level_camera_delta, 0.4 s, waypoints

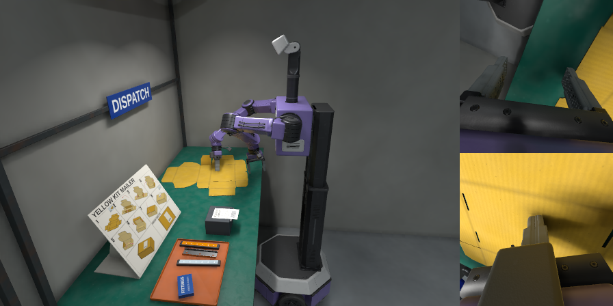R -110 781 1618, 0 94 -35, -26 33 90, 0. L 146 761 1549, 14 99 2, -99 14 -10, 84. Base. Camera 797, -1 38 92, 100 3 0

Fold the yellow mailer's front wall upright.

R504514501502500499505 L491518500500501500500 B500500499
